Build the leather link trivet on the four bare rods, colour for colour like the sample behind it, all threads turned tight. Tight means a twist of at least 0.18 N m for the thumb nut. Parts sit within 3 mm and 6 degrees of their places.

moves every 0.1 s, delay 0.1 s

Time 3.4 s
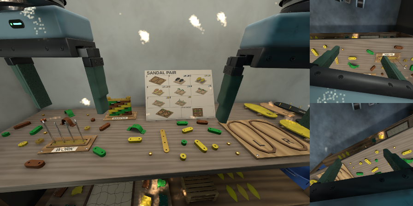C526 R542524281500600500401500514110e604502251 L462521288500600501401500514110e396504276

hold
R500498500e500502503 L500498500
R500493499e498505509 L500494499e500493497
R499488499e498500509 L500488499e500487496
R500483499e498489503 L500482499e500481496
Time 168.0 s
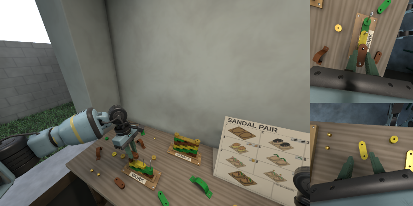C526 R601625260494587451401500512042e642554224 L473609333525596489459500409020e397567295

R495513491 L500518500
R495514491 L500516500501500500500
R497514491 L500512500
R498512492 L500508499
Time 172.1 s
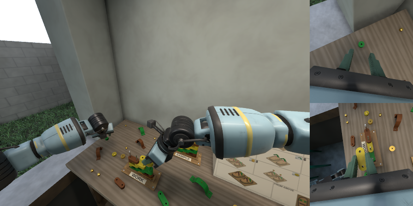C526 R488597318447583517541508591020e586534282 L417622378477584549590500543040e386573287

R494503505 L498508503
hold
R500500500
hold
hold
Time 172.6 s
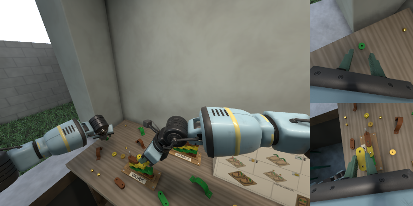C526 R486598320447583517541507591020e584534283 L416624378477584549590500543040e386573287

R501501502
R503502504
R504502505
R504502505
R503501505
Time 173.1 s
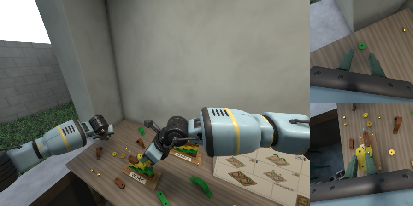C526 R487599321447583517541507591020e585536283 L416624378477584549590500543040e386573287

R503501504
R503502504500501499500
R503502505
R502502505
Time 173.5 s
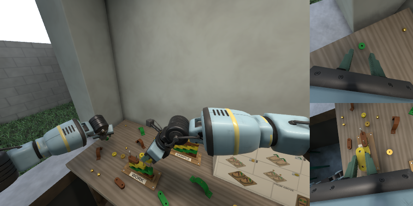C526 R488599323448583517542507591020e585536283 L416624378477584549590500543040e386573287

R502503504
R502503503
R502504502
R501504501
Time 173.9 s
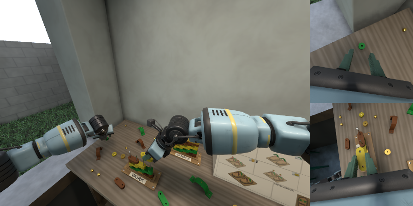C526 R489600325448584518542507591020e585538283 L416624378477584549590500543040e386573287

R500504500
R500504500
R500504500
R501504500
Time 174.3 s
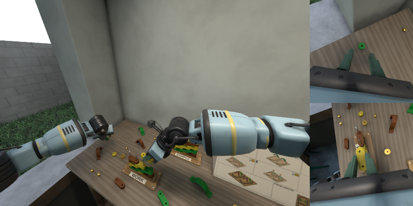C526 R489602325448583518542507591020e585539283 L416624378477584549590500543040e386573287

R501504500
R502503500
R502503500
R502504501
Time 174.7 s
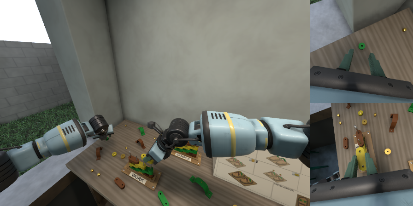C526 R490604325448583518542507591020e586539283 L416624378477584549590500543040e386573287

R501505500
R500505500500500499500
R499505499501500498500
R499505499501500497500
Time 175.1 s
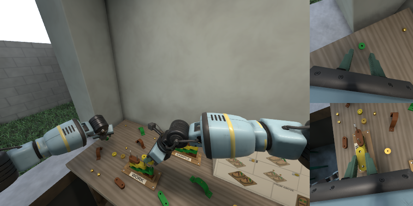C526 R490606325449584518542506591020e585540283 L416624378477584549590500543040e386573287

R499505499502500496500
R499505500502500495500
R499504500
hold
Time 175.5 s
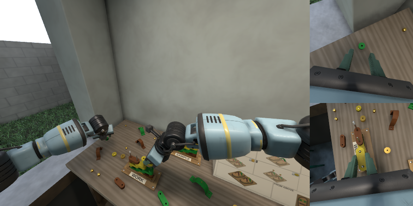C526 R489608325453586520542502591020e582538284 L416624378477584549590500543040e386573287

R500500500
hold
hold
R499504500500500499500 L498503503
R499511500 L497508508
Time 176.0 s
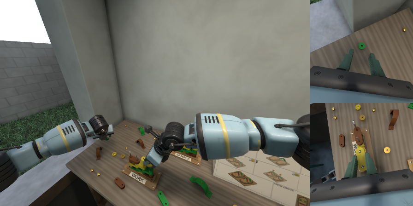C526 R489608325454586520542502591020e582538284 L416624378477584549590500543040e386573287

R500516499e495503502 L496512511
R500517500501500500500e496505502 L495515512
R500514500e497507502 L495515512
R500511500e499506501 L496515510
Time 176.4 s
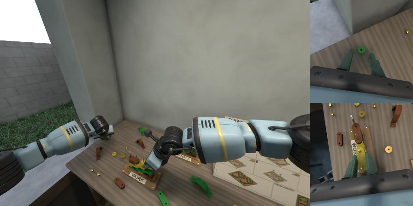C526 R489614325455587520542501591020e580540285 L414628383477584549590500543040e389575288

R500506500 L497512508
L497509505
L498505503
hold
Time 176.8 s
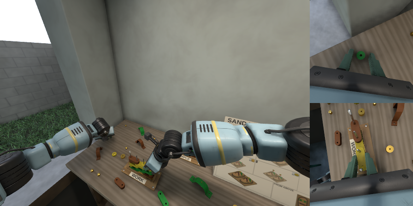C526 R489617325455587521542500591020e580542285 L413634386477584549590500543040e393577290

hold
R500501500500500500520 L500500500500500500460
hold
hold
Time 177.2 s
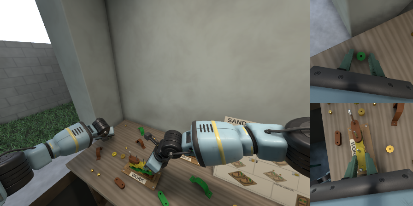C526 R489617325455587521542500591032e580542285 L413634386477584549590500543025e393577290

hold
hold
R500493500 L500493500
R500483500 L500483500
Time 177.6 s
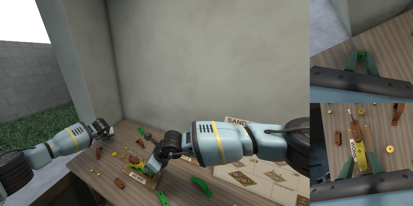C526 R489616325455587521542500591040e580541285 L413633386477584549590500543021e392577290

R500469500 L504471496500502500500
R501457500 L510463489499505500500
R510455497499502499500 L521463478499511500500
R526461491499505498500 L532470466498517501500
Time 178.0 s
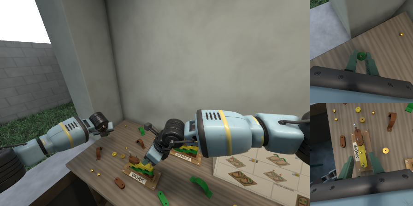C526 R490602325455587521543500590040e582536284 L416621383479584550593500538021e389573289

R543476486498509497500e533473480 L539476459498521501500e488495493
R555490482498512497500e539477475 L542476456498524501500e482489488
R560499480497515496500 L541478456498525501500
R561502480496516495500 L541479456497526501500
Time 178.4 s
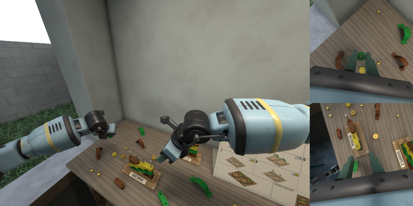C526 R512593317464589526558500581040e600523272 L434608364496585553600503502021e379567283

R561501480495517495500 L542478456497525501500
R562502480495518495500e537492466 L541478456498523501500
R563502480495519495500e534493464 L540482458498521501500
R561501480495518496500e533497462 L537488462499517501500
